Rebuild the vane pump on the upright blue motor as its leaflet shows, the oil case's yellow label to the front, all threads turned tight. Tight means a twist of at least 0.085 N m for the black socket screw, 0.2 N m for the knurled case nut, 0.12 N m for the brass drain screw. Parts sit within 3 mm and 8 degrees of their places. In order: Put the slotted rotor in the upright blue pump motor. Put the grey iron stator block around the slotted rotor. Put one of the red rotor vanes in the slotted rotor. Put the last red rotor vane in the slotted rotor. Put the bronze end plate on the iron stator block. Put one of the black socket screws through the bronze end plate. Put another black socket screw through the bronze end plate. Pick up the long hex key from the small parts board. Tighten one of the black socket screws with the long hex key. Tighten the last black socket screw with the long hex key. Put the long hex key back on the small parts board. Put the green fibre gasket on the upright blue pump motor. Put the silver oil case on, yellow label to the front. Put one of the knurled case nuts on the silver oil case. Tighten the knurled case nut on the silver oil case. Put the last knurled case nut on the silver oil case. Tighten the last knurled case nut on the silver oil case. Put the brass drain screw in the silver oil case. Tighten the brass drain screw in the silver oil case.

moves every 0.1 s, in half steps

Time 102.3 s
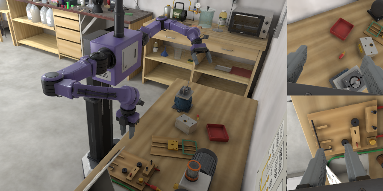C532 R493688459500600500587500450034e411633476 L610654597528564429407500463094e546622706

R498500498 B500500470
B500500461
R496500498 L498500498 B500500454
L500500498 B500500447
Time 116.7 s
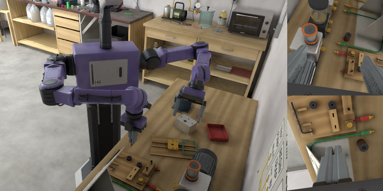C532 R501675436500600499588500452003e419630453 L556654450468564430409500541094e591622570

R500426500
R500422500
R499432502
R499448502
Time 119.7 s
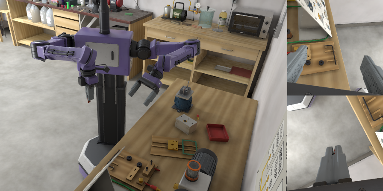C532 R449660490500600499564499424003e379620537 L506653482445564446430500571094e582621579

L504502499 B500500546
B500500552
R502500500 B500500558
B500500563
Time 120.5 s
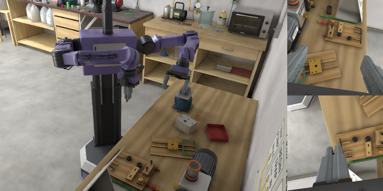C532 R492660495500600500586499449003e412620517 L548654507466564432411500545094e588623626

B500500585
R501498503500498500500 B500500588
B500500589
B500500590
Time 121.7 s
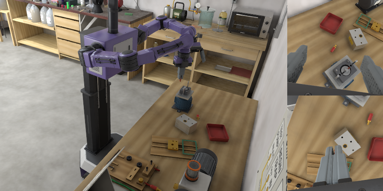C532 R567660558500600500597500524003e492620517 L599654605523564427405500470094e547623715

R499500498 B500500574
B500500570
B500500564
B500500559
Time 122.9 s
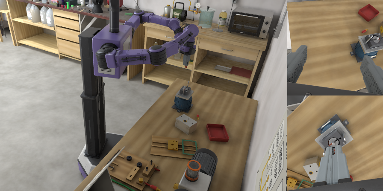C532 R581660603500600500583500556003e528620539 L595654658548564440422500438094e503622744

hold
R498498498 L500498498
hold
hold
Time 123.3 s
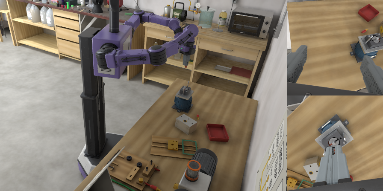C532 R581660603500600500583500556003e528620539 L594654658548564440422500438094e503622744

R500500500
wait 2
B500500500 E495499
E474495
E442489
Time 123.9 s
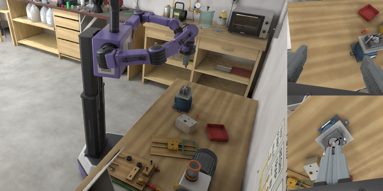C532 R581660603500600500583500556003e528620539 L594654658548564440422500438094e503622744

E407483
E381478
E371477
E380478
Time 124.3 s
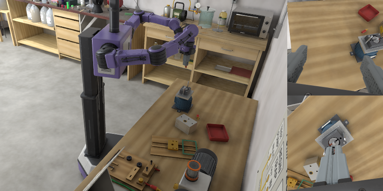C532 R581660603500600500583500556003e528620539 L594654658548564440422500438094e503622744

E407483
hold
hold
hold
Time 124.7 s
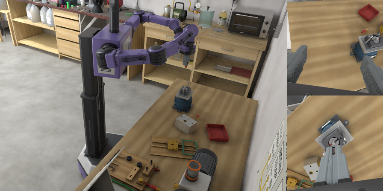C532 R581660603500600500583500556003e528620539 L594654658548564440422500438094e503622744

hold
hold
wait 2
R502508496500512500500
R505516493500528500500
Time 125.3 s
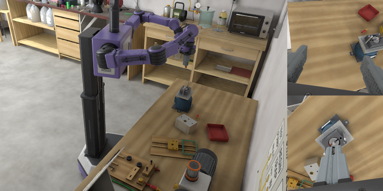C532 R581660603500600500583500555003e528620539 L594654658548564440422500438094e503622744

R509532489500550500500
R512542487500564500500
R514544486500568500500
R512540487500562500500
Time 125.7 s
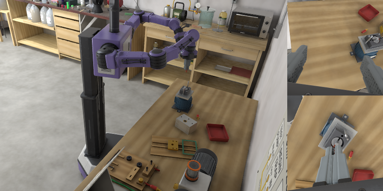C532 R583667600500600500597500524003e528624538 L594654658548564440422500438094e503622744

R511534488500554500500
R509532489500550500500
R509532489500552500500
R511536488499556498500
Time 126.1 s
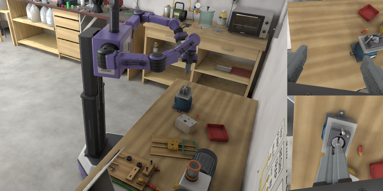C532 R585673598500600500599500488003e529629537 L594654658548564440422500438094e503622744

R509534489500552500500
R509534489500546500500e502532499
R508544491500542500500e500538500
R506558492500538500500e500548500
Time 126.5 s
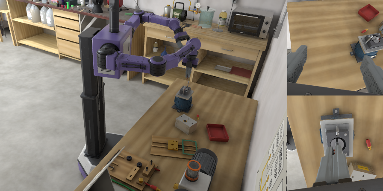C532 R587680597500600500592500460003e529634537 L594654658548564440422500438094e503622744

R505560493499526498500e499542498
R503550497e499528498
R502530499500504500500e497514497
Re499506498
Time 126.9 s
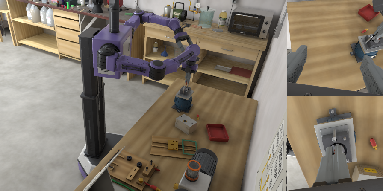C532 R587688596500600499588500452003e529640537 L594654658548564440422500438094e503622744

hold
hold
hold
R500508500
R500514500
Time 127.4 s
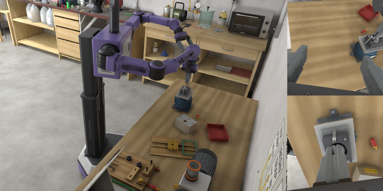C532 R587689596500600500588500452003e529640537 L594654658548564440422500438094e503622744

R500520500
R500516500
R500512500
hold
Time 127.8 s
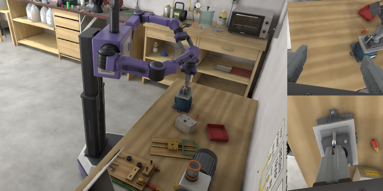C532 R587692596500600500588500452003e529642537 L594654658548564440422500438094e503622744

hold
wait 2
R500504500499502498500
R500508500
R498512501
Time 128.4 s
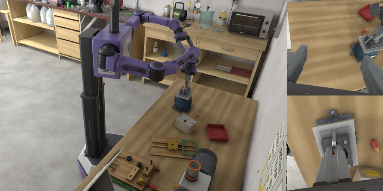C532 R587692596500600499588500452003e529642537 L594654658548564440422500438094e503622744

R498512501
R500512500
R500514500
R500514500
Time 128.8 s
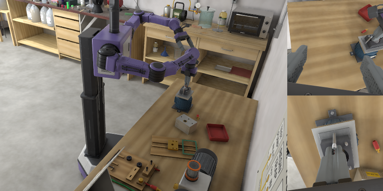C532 R587695596500600499587499452003e529644537 L594654658548564440422500438094e503622744

R500514500
R500520500
R500518500
R500514500
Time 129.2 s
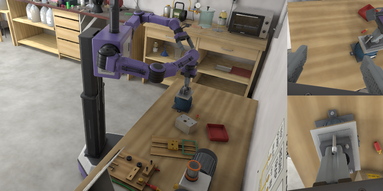C532 R587697596500600499587499451003e528645537 L595654658548564440422500438094e503622744

R499512498
hold
hold
hold
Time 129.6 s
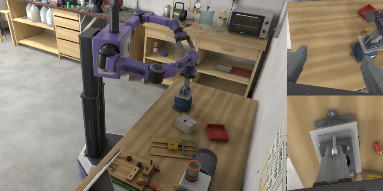C532 R587698596500600499587499452003e528646537 L594654658548564440422500438094e503622744

R500502500500500500513
hold
hold
hold
R500500500
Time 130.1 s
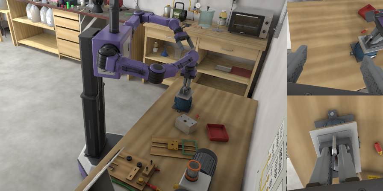C532 R587698596500600499587499452016e528646537 L594654658548564440422500438094e503622744

R500484500
R500462500
R499436496
R497424487500498500500
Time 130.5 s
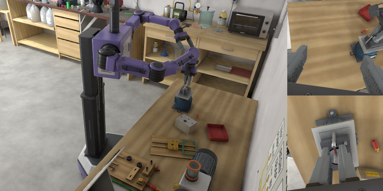C532 R587692596500600499587499452016e529643537 L595654658548564440422500438094e503622744

R488434463501496502500
R481452437501494502540
R473468405501490502540e469490416
R468474384500488500539
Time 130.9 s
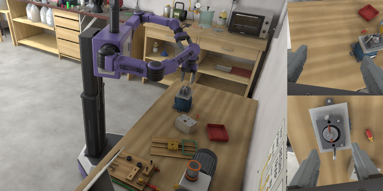C532 R584683585500600500589500455070e526638528 L595654658548564440422500438094e503622744

R463482372500486500500
R460492369498486501500
R460504369500486503500
R460516369500486503500
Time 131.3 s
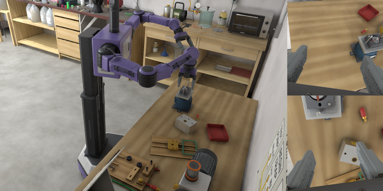C532 R577682562501600500593499463072e516636510 L594654658548564440422500438094e503622744

R462532370500486503500e422514419
R463544372498488501500
R464554376498488501500
R464558379498488501500
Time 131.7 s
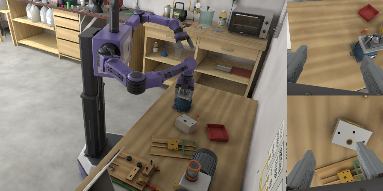C532 R571689540500600500596500470072e502639497 L594654658548564440422500438094e503621744

R463558382500488500500
R465556381500488500500
R464554379500488500500
R465552378498486501500e432512471
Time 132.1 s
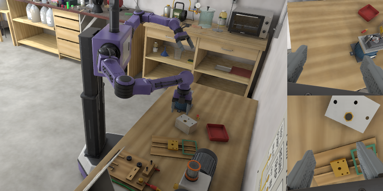C532 R565699520500600500597500478072e488640489 L594654658548564440422500438094e503622744

R464550376498486501500
R465548378498488501500
R465548383500488500500
R468548394500490500500
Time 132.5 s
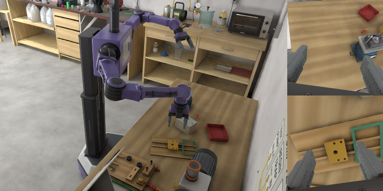C532 R559708499500600500599500486072e478642485 L594654658548564440422500438094e503622744

R476556418500492500500
R483564446
R491562474500498500500
R497552490
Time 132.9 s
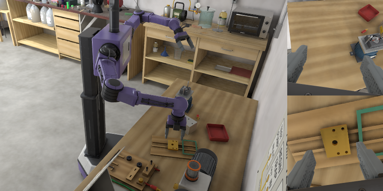C532 R556718489499600500599501488072e475643485 L594654658548564440422500438094e503621744

R500530497
hold
R500502500
hold
hold
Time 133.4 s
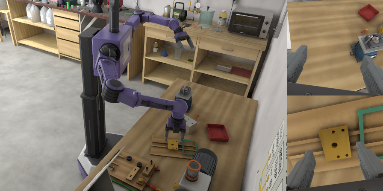C532 R556721489500600500599500488072e475644485 L594654658548564440422500438094e503621744

R500512500500500500496
R502524499
R502538499
R502542499
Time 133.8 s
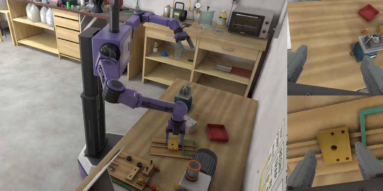C532 R556724489500600500599500489068e476645485 L594654658548564440422500438094e503621744

R500540500497500500500
R502530499
R500518500
hold
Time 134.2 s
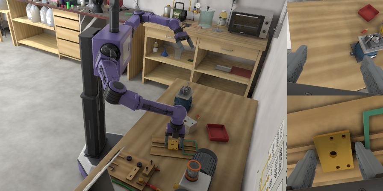C532 R556730489500600499599500489068e477647486 L594654658548564440422500438094e503621744

hold
hold
R500500500500500500460
R500500500500500500460
R500500500500500500460
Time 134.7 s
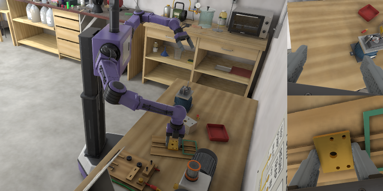C532 R556731489500600499599500489055e477647486 L594654658548564440422500438094e503621744

R500500500500500500490
R500500500500500500490
R500500500500500500490
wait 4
R501482502
R502462506
R508442522502502499500e492492496
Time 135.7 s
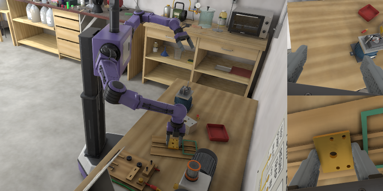C532 R556728489500600499599500488056e477646486 L595654658548564440422500438094e503621744

R512434545500504500500
R519432573500508500500
R526432596500510500500
R532432609500512500500
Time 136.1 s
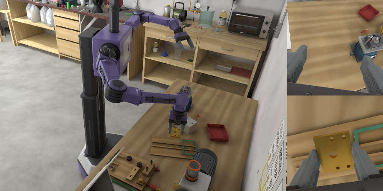C532 R559717500500600499599500485056e478645486 L594654658548564440422500438094e503622744

R533432614500512500500
R531430612500512500500
R530428611501512502500
R529424609501510502500
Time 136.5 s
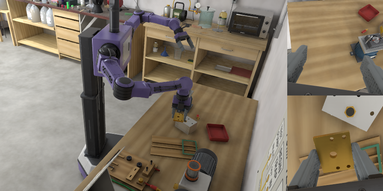C532 R566704521500600499597500476056e487643489 L594654658548564440422500438094e503621744

R529422606500510500500e563490531
R529420603500510500500e562484534
R529418603500512500500e569480541
R529418603500512500500
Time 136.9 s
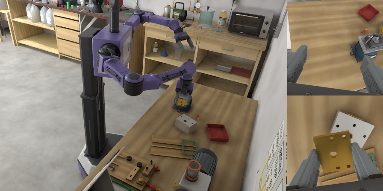C532 R571690539499600499595500470056e499640494 L594654658548564440422500438094e503622744

R529420606500512500500
R530432611500510500500
R532446616500512500500
R535468622500512500500
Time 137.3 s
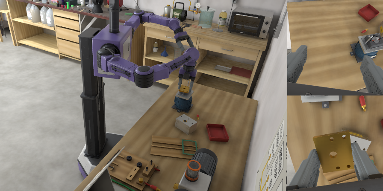C532 R576680556499600499593501464056e511634505 L594654658548564440422500438094e503622744

R536484627500514497500e572500589
R536502627500512497500
R535512625502512499500
R529522609502512499500
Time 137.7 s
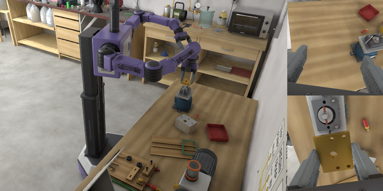C532 R583679581499600499590501456056e523634521 L595654658548564440422500438094e503621744

R525528589502510499500
R516544557
R509558532
R503560510500502500500
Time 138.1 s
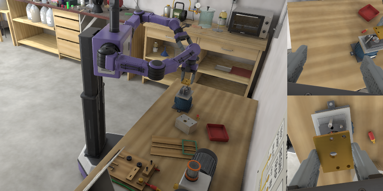C532 R585687591499600499588501453056e527638531 L595654658548564440422500438094e503621744

R501550502
R500528500
hold
hold
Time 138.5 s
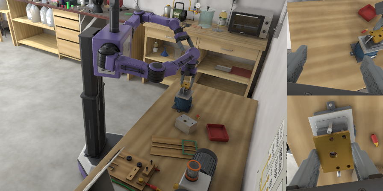C532 R585692591499600499588501452056e527641532 L595654658548564440422500438094e503621744

hold
hold
R500500497
R500504500500500497500
R500506500
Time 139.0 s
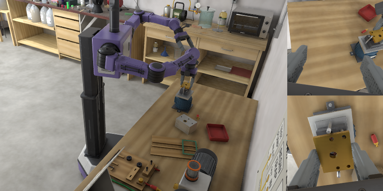C532 R586692591499600499588500452056e527642532 L595654658548564440422500438094e503621744

R498508501
R499510498
R499512498
R500512500
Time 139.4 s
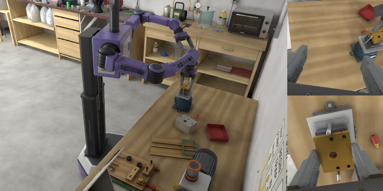C532 R586695591500600499588500452056e527643532 L594654658548564440422500438094e503621744

R500512500
R500514500
R500512500
R500512500
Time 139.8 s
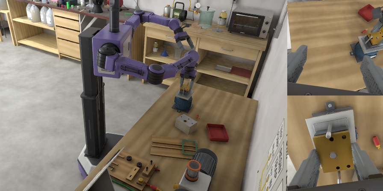C532 R585697591500600499588500452056e527644532 L594654658548564440422500438094e503621744

R500512500
R500514500
hold
hold
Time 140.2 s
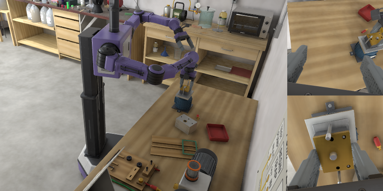C532 R585698591500600499588500452056e527645532 L594654658548564440422500438094e503621744

R500498500
hold
hold
hold
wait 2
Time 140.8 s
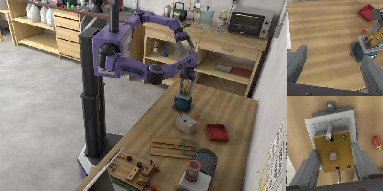C532 R585698591500600499588500452056e527645532 L594654658548564440422500438094e503621744

R499500498500500500510
hold
hold
hold
R500494500
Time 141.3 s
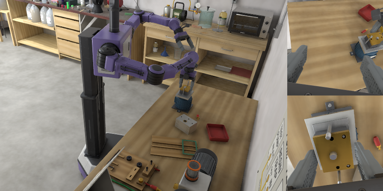C532 R585698591500600499588500452066e527645532 L594654658548564440422500438094e503621744

R500476500
R500456497
R495440488
R487438472
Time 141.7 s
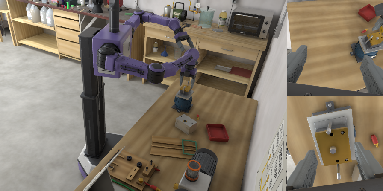C532 R585692591500600499588500452066e527641531 L594654658548564440422500438094e503621744

R474446441
R461456413
R453462391
R448466382500500500468
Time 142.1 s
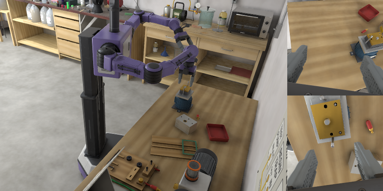C532 R581684581500600499588499452066e521637518 L594654658548564440422499438094e503621744

R445466379e429486403
R445468379e424488410
R445472376500500503500e419492416
R445480376
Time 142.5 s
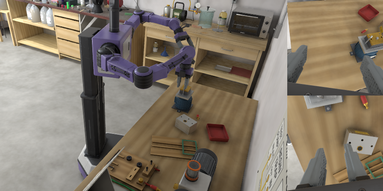C532 R572678560501600499588499452034e508635502 L594654658548564440422500438094e503621744

R446490373
R444502374
R444514374
R445526376
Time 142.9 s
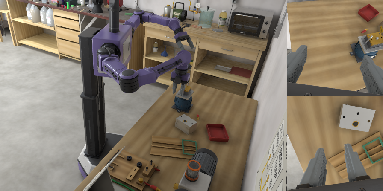C532 R561677536500600500588499452034e491634490 L594654658548564440422500438094e503621744

R445536379
R447542380
R448546382
R448546382
